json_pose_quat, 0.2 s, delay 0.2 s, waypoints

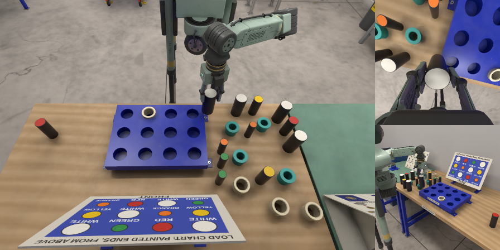R 564 33 179, 0 1 -100, 26 -96 -1, 49. Base. Camera 1078 -81 770, -54 3 -84, 2 100 3
{"arm": {"position": [0.564, 0.033, 0.179], "rotation": [0.003, -0.991, -0.133, 0.001], "gripper": 0.049}, "base": [0.000, 0.000, 0.000]}

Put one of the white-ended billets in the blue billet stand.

{"arm": {"position": [0.612, -0.058, 0.189], "rotation": [0.001, -0.991, -0.133, 0.001], "gripper": 0.039}}
